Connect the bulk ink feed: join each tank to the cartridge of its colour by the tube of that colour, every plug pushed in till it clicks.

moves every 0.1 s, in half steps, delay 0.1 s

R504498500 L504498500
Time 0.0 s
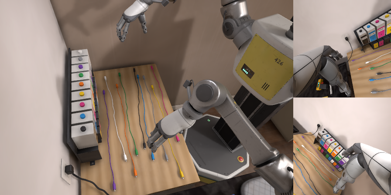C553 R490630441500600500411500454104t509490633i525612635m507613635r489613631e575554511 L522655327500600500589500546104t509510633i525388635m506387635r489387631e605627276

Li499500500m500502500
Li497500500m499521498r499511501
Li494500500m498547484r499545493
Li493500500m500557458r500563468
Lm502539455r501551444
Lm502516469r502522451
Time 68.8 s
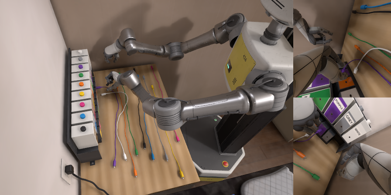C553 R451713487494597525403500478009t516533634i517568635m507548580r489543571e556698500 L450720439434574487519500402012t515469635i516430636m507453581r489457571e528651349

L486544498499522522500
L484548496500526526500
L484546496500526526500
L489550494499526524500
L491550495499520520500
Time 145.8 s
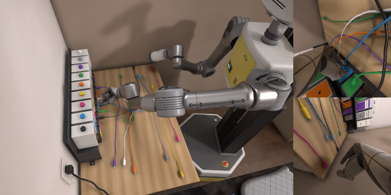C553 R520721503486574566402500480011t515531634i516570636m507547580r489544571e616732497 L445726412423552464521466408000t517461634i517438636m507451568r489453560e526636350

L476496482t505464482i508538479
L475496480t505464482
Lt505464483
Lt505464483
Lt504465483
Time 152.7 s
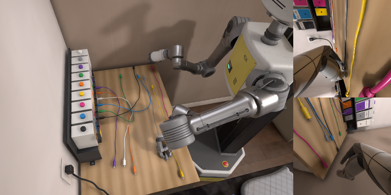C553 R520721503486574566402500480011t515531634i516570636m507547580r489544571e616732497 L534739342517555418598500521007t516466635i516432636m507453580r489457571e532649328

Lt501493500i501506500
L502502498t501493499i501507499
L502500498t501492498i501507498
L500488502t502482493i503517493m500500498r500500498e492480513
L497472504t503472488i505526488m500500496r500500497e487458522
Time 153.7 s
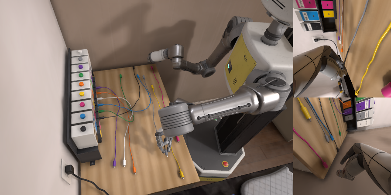C553 R520721503486574566402500480011t515531634i516570636m507547580r489544571e616732497 L533728344517555418598500520000t517461634i518437636m507453575r489457567e529633334

L478400539498524498500t502479493i504521492m500500497r500499497
L472412555496526497500t502476491i504523490m500500497r500499497e504408541
L464424570496526497500t502478492i504521491m500500497e505408567
L458442583496528497500t502481493i503519492m500499497r500499498e504428571
L455456591498530498500t501486495i501514495e503452561
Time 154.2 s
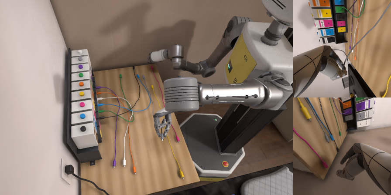C553 R520721502486574566402500480011t515531634i516570636m507547580r489544571e616732497 L526704354501554416600498499000t517461635i517437636m507453571r489455562e530609342

L454472592498532498500t501485495i500515495m500499498r500498499e500472555
L454480594498532498500t502481493i502518493m500499499e499482552
L454488594500532498500t503479492i504521491e499490548
L452492596500534498500t503476491i505523490e498498542
L452498596500536498500t503473489i504526488e495512532
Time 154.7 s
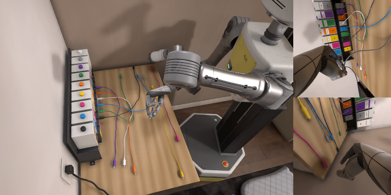C553 R520721503486574566402500480011t515531634i516570636m507547580r489544571e616732497 L512695380477552418595495471001t517461634i517437636m507451567r489453560e531600357

L452502594500536498500t504471488i500528487e496512530
L452504592500536498500t504472487i495527486e497510532
L452504592500536498500t504471488e499506534
L454508594500536498500t505471488i505528487e499510536
L452510594500536498500e497514532
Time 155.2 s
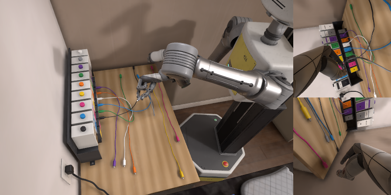C553 R520721503486574566402500480011t515531634i516570636m507547580r489544571e616732497 L498695405455552427582492443000t517461634i518437636m507451567r489453560e530602367

L450512592500536498500e498516530
L449514590500536498500
L447514589500534498500
L445516589501534496500
L445518587501534496500e496530526
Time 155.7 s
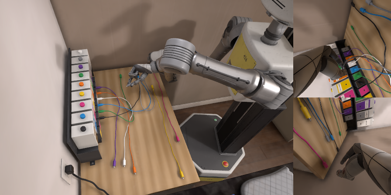C553 R520721503486574566402500480011t515531634i516570636m507547580r489544571e616732497 L484698430436552443562489422000t517461635i517437636m507451567r489453560e530606376

L443520585500534498500e496534526
L440524580500532498500e494546525
L437532576500530498500t505471487e492562517
L430542567502528498500t505471487e486592500
L428554552502526498500t504471487e482622481
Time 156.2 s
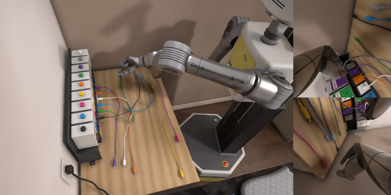C553 R520721503486574566402500480011t515531634i516570636m507547580r489544571e616732497 L470703451425552459541486410000t517461635i517437636m507451567r489453560e529615384

L424566521502522498500t504471488e487624478
L426576493502516498500t504471488e496610483
L430574480502510500500t504471488
L432562478t504471488
L440544479t504471487
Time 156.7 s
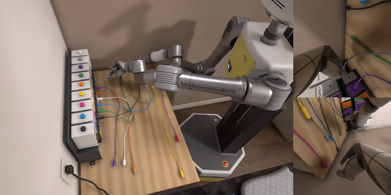C553 R520721503486574566402500480011t515531634i516570636m507547580r489544571e616732497 L450720460420554473523486404000t517461635i517437636m507451567r489453560e527641382

L448524480t504471487
L470508486t504471488
Lt504471488
Lt504475490i505525489
Lt503483494i503517494
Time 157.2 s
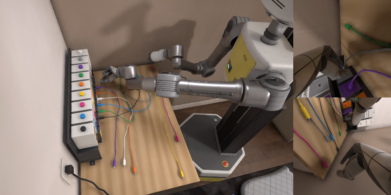C553 R520721503486574566402500480011t515531634i516570636m507547580r489544571e616732497 L439726457420554474522486404000t517461634i517437636m507451567r489453560e529651384

Lt502486495i502513495
hold
L501498496
hold
hold
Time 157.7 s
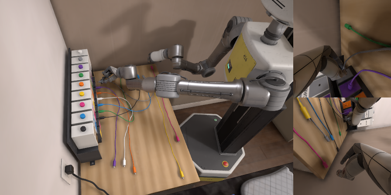C553 R520721503486574566402500480011t515531634i516570636m507547580r489544571e616732497 L439727457420554474523486404001t517461634i517437635m507451567r489453560e529651383

hold
L495500495
L487500492
L487498492
L493498495
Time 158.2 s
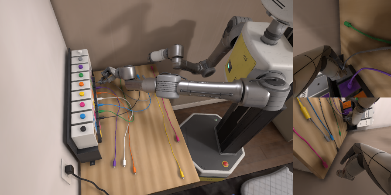C553 R520721503486574566402500480011t515531634i516570636m507547580r489544571e616732497 L437727456420554474523486404001t517461634i517437635m507451567r489453560e530653384

L496496497498500500500
hold
L499496496500500500500
Lt503483495i503517494
L499498496t502485495i502516494
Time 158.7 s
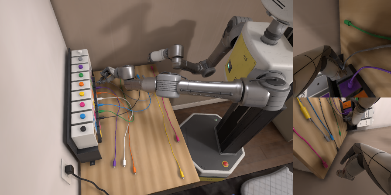C553 R520721503486574566402500480011t515531634i516570636m507547580r489544571e616732497 L436727456420554473522486404001t517461634i517437635m507451567r489453560e530653385

Lt502482494i503518493
L497498495t503479493i504521492
Lt503476491i504523490
L497498493t504474490i505526489
L495496493t504472488i503529487
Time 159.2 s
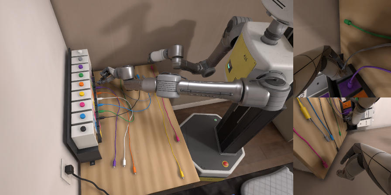C553 R520721503486574566402500480011t515531634i516570636m507547580r489544571e616732497 L436727455420554473522486404000t517461634i521437636m507451567r489453560e530653385

Lt504472488
L493496493t504472488
L493496491t504471488i505528487
L493496491t504472488
Lt504472488
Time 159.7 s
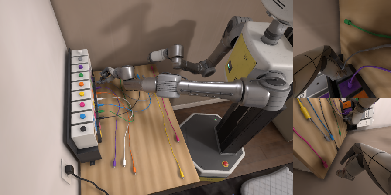C553 R520721503486574566402500480011t515531634i516570636m507547580r489544571e616732497 L435727455420554474522486403000t517461634i518437636m507451567r489453560e530653385

Lt504472488
Lt505468485i505532483
L491496491t505465483i505535481
L487496490t505465483i506535481
L486494488t506465483
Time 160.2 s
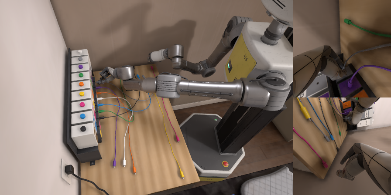C553 R520721503486574566402500480011t515531634i516570636m507547580r489544571e616732497 L435727455420554474522486403000t517460634i518438636m507451567r489453560e530654385

L484494486t506465483
L482494483t506465483
L480494483t506465483
L480494483t505464482
Lt505464482
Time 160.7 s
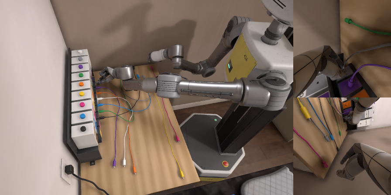C553 R520721503486574566402500480011t515531634i516570636m507547580r489544571e616732497 L434726455420555474522486403000t517460634i518437636m507451567r489453560e530654385

Lt505464482
Lt505465482
Lt505465482
L493496489t504465483
L499496492t504465483
L505498497t504465483
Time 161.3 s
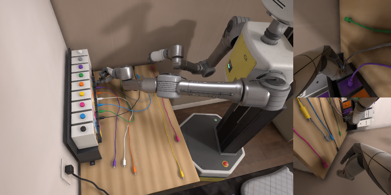C553 R520721503486574566402500480011t515531634i516570636m507547580r489544571e616732497 L434727455420555474522486403000t517460634i517437636m507451567r489453560e530654385

L508498499t504465483
L508498499t504465483
L508498497t504465483
Lt504465483
Lt504465483
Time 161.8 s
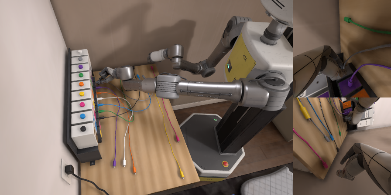C553 R519721503486574566402500479011t515531634i516570636m507547580r489544571e616732497 L434727455420554474522486404000t517460634i517437636m507451567r489453560e530654384

Lt503473488i505528487
L507498497t501490497i502510497
Lt500501500i500499500
L504498499
L506496499t500501500
L516490502i500500499e498484502
L531484507t500502499i500498499
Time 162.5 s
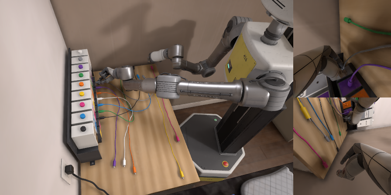C553 R520721503486574566402500480011t515531634i516570636m507547580r489544571e617732497 L435727455420554474522486404003t516462634i517434636m507451567r489453560e530654384

L549476509500498500500t499507499i499494499m500502503r500501503e490468484
L564468505500494498500t499507500i499495500m500501505r500503506e490462472
L575464484500488498500i499498500m500501508r500503507e487450466
L581464459501480496500m499500507r500502507e488440458
L578470432503474494500m499500503e489444448
